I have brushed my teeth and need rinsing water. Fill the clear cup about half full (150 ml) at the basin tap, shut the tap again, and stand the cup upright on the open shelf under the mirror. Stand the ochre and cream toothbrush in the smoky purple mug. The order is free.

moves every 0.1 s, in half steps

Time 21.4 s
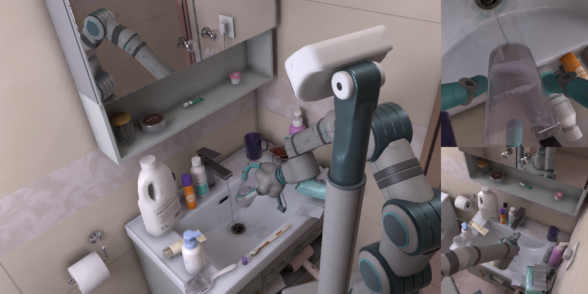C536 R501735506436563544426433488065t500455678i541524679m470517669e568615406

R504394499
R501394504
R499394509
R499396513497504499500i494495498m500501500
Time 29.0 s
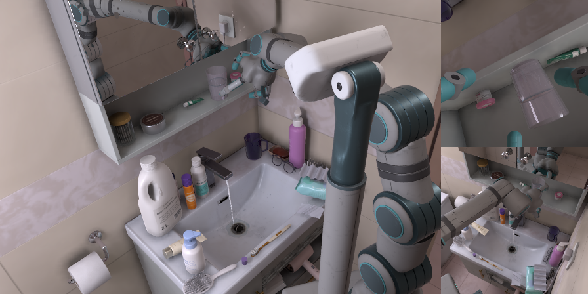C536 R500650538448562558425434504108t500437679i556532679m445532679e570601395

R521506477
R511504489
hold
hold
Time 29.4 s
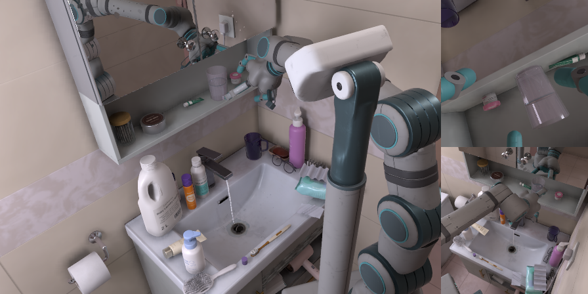C536 R504652534448562558425434504108t500437679i556532679m445532679e572600391

hold
hold
R493508494t500506500i495497500m505497500
R485522489500498500500t500512500i490494500m510494500
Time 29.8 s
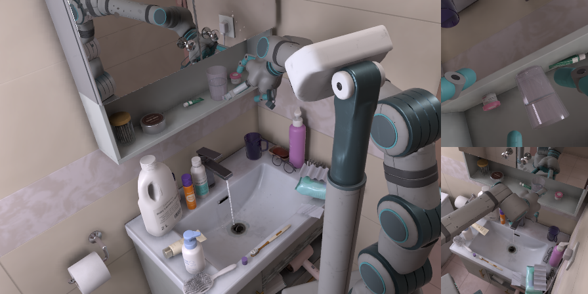C536 R504652534448563558425434504108t500437679i556532679m445532679e572600391

R476540482500496500500t500512500i490494500m510494500
R466552475498494501500t500511500i490494500m510494500
R457564468498494501500t500506500i496498500m504498500
R452574465498492501500t500504500i495498500m504498500
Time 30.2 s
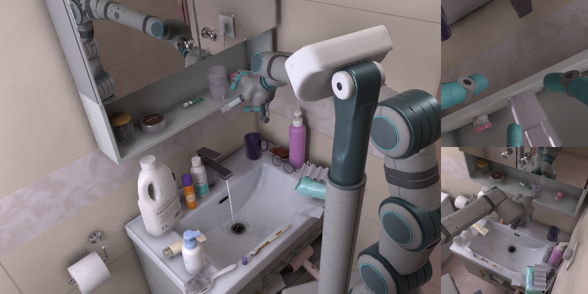C536 R497663528446563555425434502078t500453679i543525679m457524679e571601391

R451578463498492501500t500503499i496498499m503498499
R450578462498492501500t500509497i489493497m511494497
R450576462498492501500t500503499i497498499m503498499
R449576464498492501500t500497501i501501501m499501501
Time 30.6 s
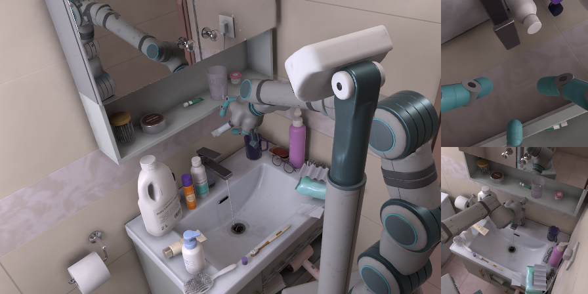C536 R486680520442564551425434498062t500459677i536521677m464520677e569602392

R450574471498490501500
R449568479498492501500
R449550503
R453534527500498500500i501500500
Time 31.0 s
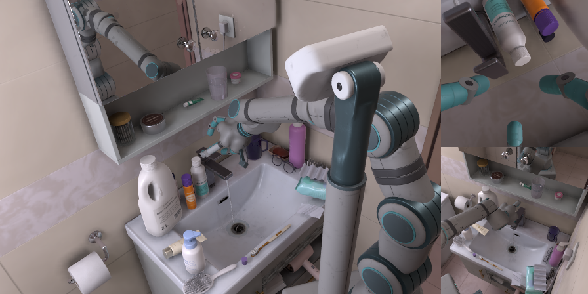C536 R476694515440564548425434496071t500454679i539523679m461523678e563605398

R462524534
R474518527
R487516516
R496520506
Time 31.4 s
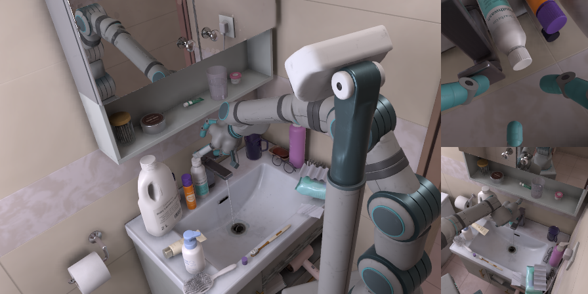C536 R468700522440564547425434495071t500455679i540523679m461523679e558608405

R501524502
R500530500
R499530498t500496501
R499528498t500495502
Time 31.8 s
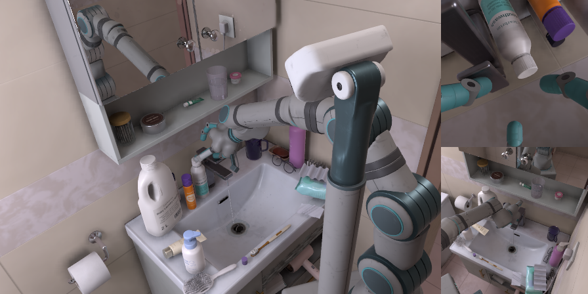C536 R468704522440564548425434495069t500458678i540523679m461523679e556609407

R499518498t500494502
Rt500490503
R499512498t500488503
Rt500487504
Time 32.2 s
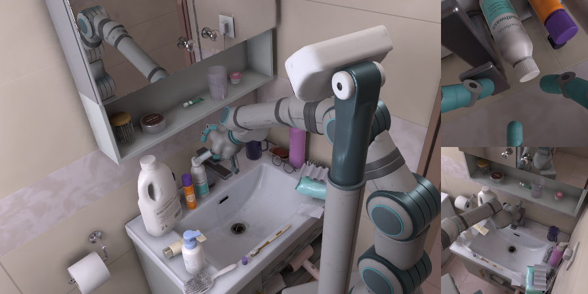C536 R468705522440564548425434495067t500461677i540523679m461523679e556610407

Rt500485504
R501510497t500484504
R501500497t500483504
R505488491t500494496i495497491m505497491
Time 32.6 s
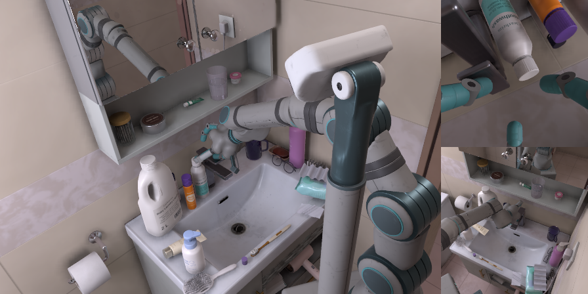C536 R468704522440564548425434494070t500457678i540523679m461523679e556609407

R519478477t500506488i490494482m510494482
R534470461498500501500t500513484i490494485m509494485
R549476444497502499500t500515489i491495492m509495492
R556494430492506497500t500509495i492496498m507496498
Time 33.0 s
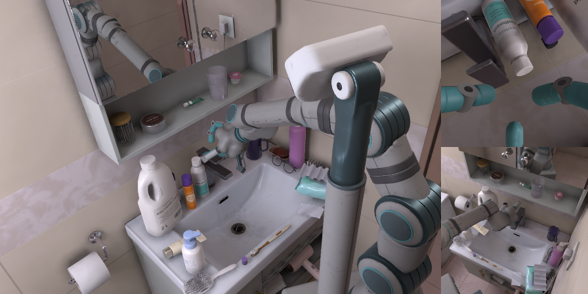C536 R475699514440565548425434496045t500467663i528516662m472516662e563605398

R547512434486510493500t500505498i495497499e531472453
R534526445483514490500t500503499i497498500
R528534450480518488500t500495502i496498498m504498498
R528534450480520487500t500497501i499500500m501500500
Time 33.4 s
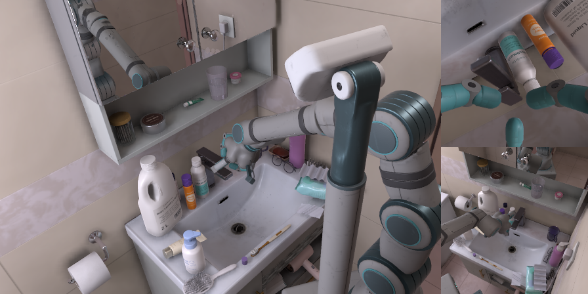C536 R484704501449573545422439511033t500471662i522513661m478513661e568601390

R529536448477520485500t500503499
R529540443475522486500t500506498
R535546437472526483500i501500500
R539550431469528482500
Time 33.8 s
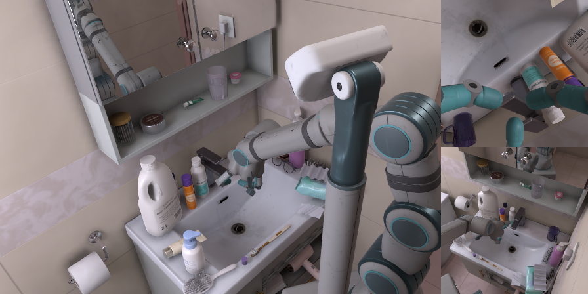C536 R491714488465586537419453535031t500474661i522513661m479513661e570600387

R538550429469528482500
R540552428468528480500
R538552429467528481500
R537550431469528482500
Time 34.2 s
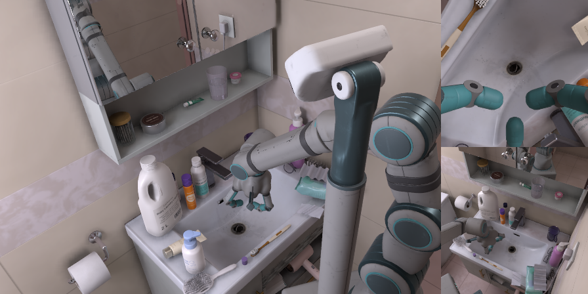C536 R500724474482596524423472557031t500475661i522513661m479513661e569600387

R533544437473524485500
R528538446475520486500
R523534456478516489500
R519526467484512491500
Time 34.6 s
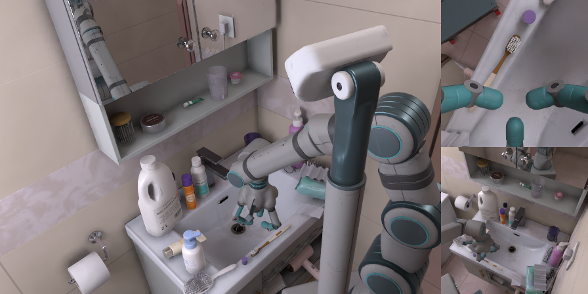C536 R508734460497600505434494575031t500475661i522513661m479513661e566601389

R513516478489508494500
R506510487494504496500
R502504495497502499500
hold
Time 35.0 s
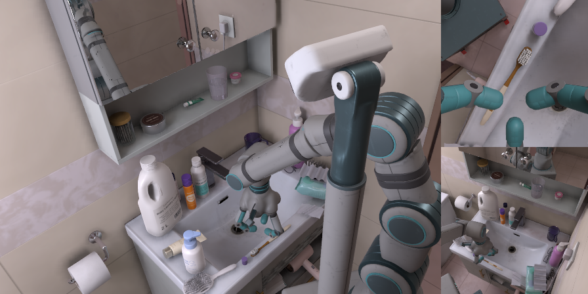C536 R510737456500600500437500577031t500475661i522513661m479513661e564602390

hold
R500514500
R503532501
R503550503
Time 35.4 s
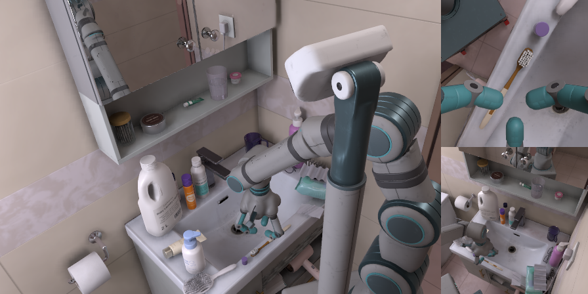C536 R510740456500600500437500577031t500475661i522513661m479513661e563602392

R501558504
R503556501
R503546501
R501534502
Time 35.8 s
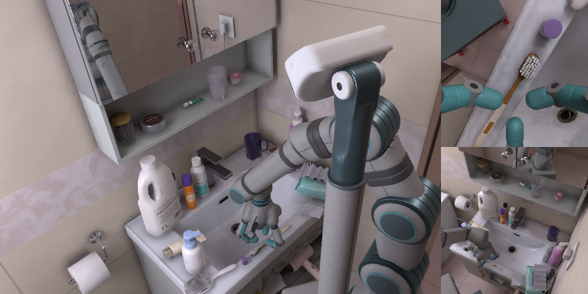C536 R510751457500600500437500577031t500475661i522513661m479513661e556605397

R501526502
R500520500
R502518499
R500512500
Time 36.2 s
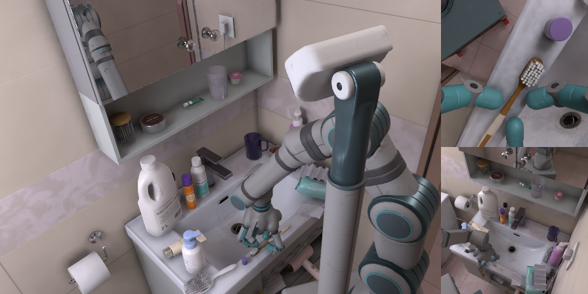C536 R510757457500600500437500577031t500475660i522513661m479513661e553607400

hold
hold
R502504499t500503501i496498500m504497500
R502506499
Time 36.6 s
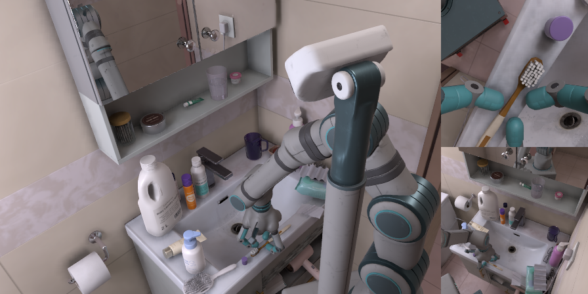C536 R510757457500600500437500577030t500476660i522513661m479513661e553607400

Rt500503501i496498500
Rt500503501i496498501m504498501
Rt500503501i496498501
Rt500504501i496497501m504498501
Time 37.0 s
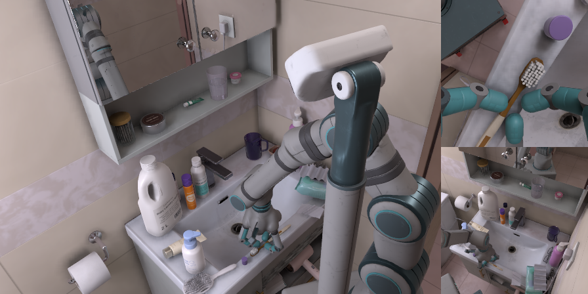C536 R510758457500600500437500577017t500481660i516510661m485509660e553607400

Rt500504500i496497500m504498500
Rt500504500i496497500m504498500
Rt500499501i496497501m504498501
Rm503498501
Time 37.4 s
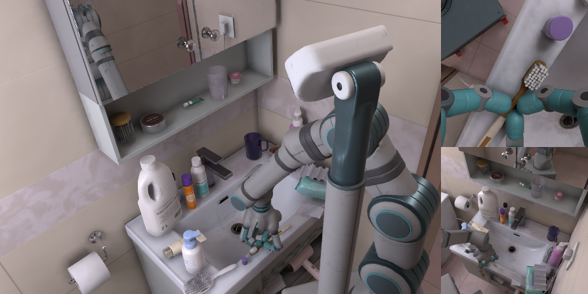C536 R510758457500600500437500577008t500485660i512507660m489507660e553607400

Ri496497500m499500500
Ri496497500
R503506497i496497500
Rt500502499i498498498m504498498
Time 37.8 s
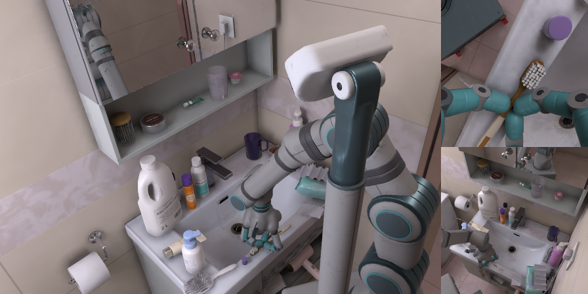C536 R510757457500600500437499577006t500483661i507505661m489506660e553607400

R503504497t500503498i498498497m506497497
R503492497
R502476499
R500460506501502502500
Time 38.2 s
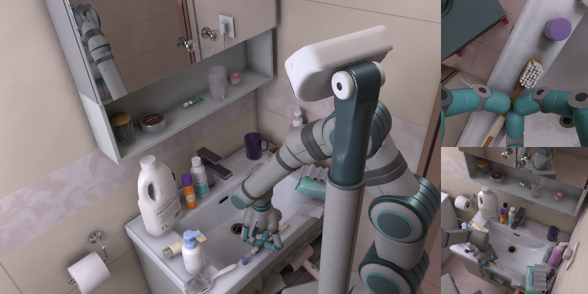C536 R510756457500600500437500577005t500484660i508505660m491506660e555606399

R501450513501504504500
R501444523501508508500
R501440536501512513500
R502432549502516516500
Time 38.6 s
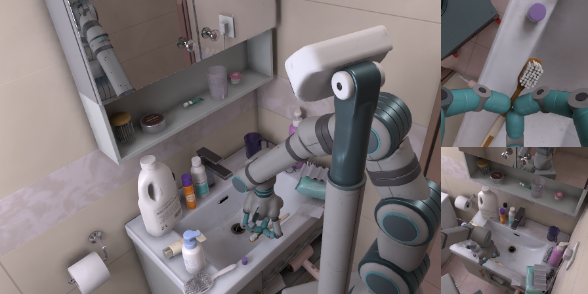C536 R511744462493600501442495581005t500484660i508505660m491506660e562603395

R500424560506520519500
R502422564504522522500
R502420566504522522500
R503424568504522522500
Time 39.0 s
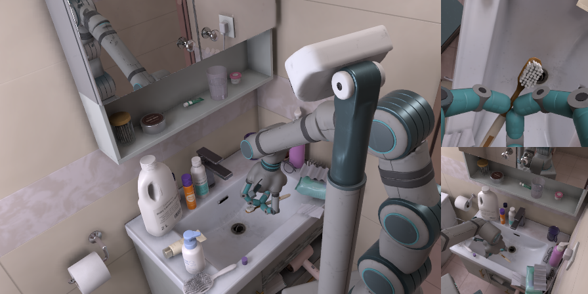C536 R510727476478597507457484589005t500484660i508505660m491506660e568601391

R502428570505524524500
R502436577507528527500
R505444584506530530500
R507458588506530532500
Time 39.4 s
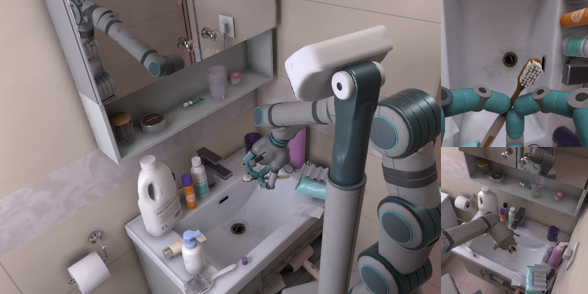C536 R510712493461590517480474595005t500484660i508505660m491506660e571600392

R505470588507532534500
R505478588509532533500
R507482588509532533500
R507484583507534534500
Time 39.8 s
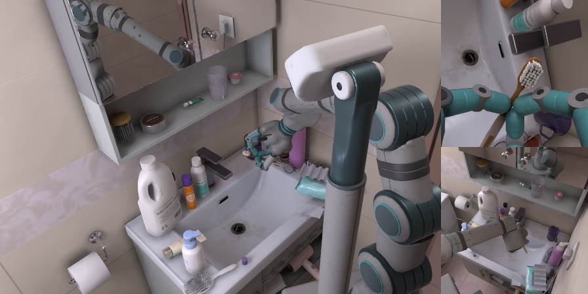C536 R511706513446577533511468594005t500484660i508505660m491506660e570602399

R506484581508534536500
R505484582510534535500
R505486582509534533500
R504486580507532534500
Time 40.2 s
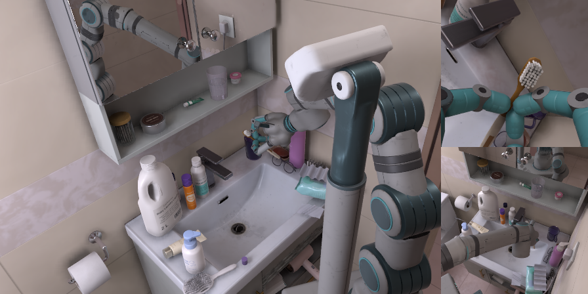C536 R512702532439560551542470586005t500484660i508505660m491506660e570605407

R504486580508532536500
R502486581508534536500
R503484583510534535500
R501484584510532535500e502528549
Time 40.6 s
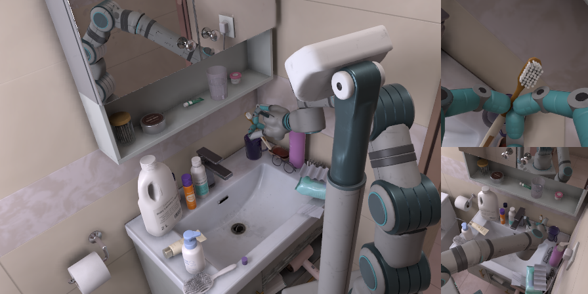C536 R513698551441541569569481570005t500484660i508505660m491506660e571610416

R502484585508532536500
R500486582508530531500
R498488576508526527500
R488500572506518519500
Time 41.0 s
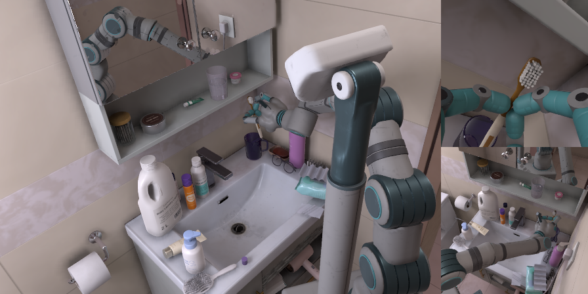C536 R513694570450525583585496552005t500484660i508505660m491506660e571617426

R478508565503510512500
R474510549502504506500
R478508532
R487504516
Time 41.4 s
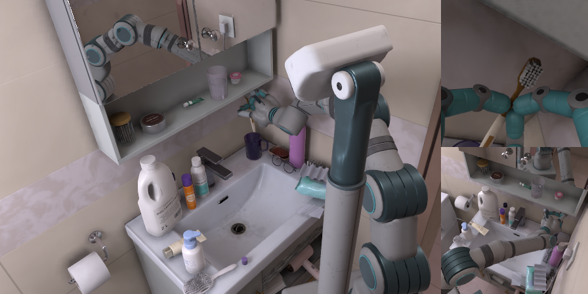C536 R510695581453521586588500548005t500484660i508505660m491506660e568624435

hold
hold
hold
hold
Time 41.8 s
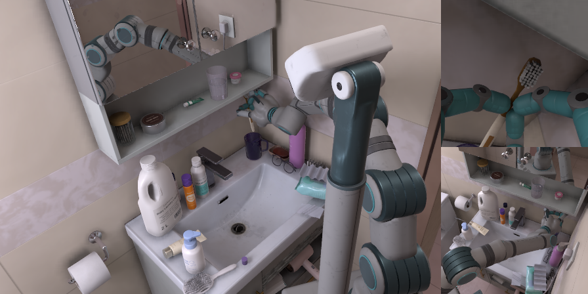C536 R509696582453521586588500548005t500484660i508505660m491506660e568625436

hold
R501512497500502500500
R503528497502502499500
R506548493504502499500
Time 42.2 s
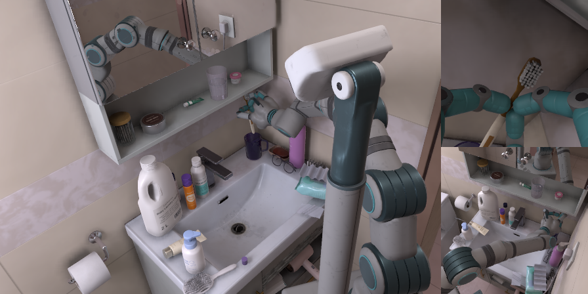C536 R509699582454521586588499547005t500484660i508505660m491506660e568626436

R509560490503502497500
R509566490503502497500
R508560493506500498500
R506550493504500499500
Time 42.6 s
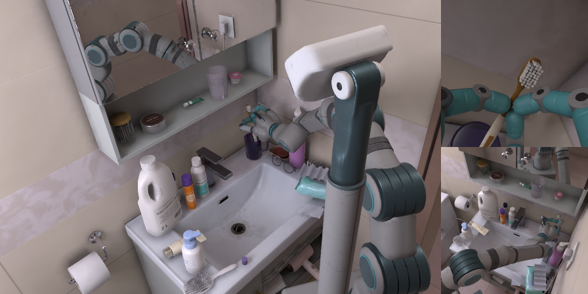C536 R511710580455520587589496546005t500484660i508505660m491506660e568632440

R505534496
R503526497
R503522497
R503514497
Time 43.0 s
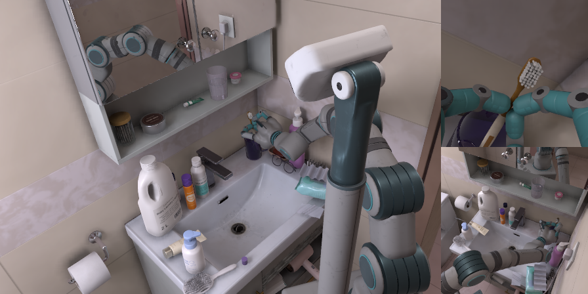C536 R512719579455519587589495546005t500484660i508505660m491506660e568635442

hold
hold
hold
Rt500502499i498499498m502498498
